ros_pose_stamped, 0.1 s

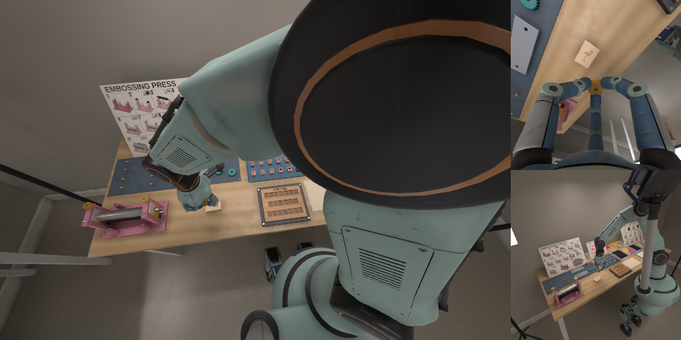R 240 336 148, 0 -1 -100, -100 -9 0, 18, tips 0 -16 146, 14 8 146, -16 9 146. Base. Camera 37 201 694, 47 -7 -88, -14 -99 0
pose: {position: {x: 0.2401, y: 0.3355, z: 0.1482}, orientation: {x: 0.739, y: -0.674, z: 0.004, w: 0.007}}
gripper: {position: 0.0180}
thumb: {thumb_x: 0.0000, thumb_y: -0.0159, thumb_z: 0.1460}
index: {index_x: 0.0144, index_y: 0.0084, index_z: 0.1460}
middle: {middle_x: -0.0161, middle_y: 0.0089, middle_z: 0.1462}
base: {forward: 0.0000, left: 0.0000, turn_left: 0.000}

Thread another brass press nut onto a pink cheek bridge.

pose: {position: {x: 0.2397, y: 0.3912, z: 0.1552}, orientation: {x: 0.813, y: -0.582, z: -0.002, w: 0.005}}
gripper: {position: 0.0033}
thumb: {thumb_x: 0.0000, thumb_y: -0.0047, thumb_z: 0.1404}
index: {index_x: -0.0002, index_y: 0.0001, index_z: 0.1375}
middle: {middle_x: 0.0009, middle_y: -0.0001, middle_z: 0.1364}
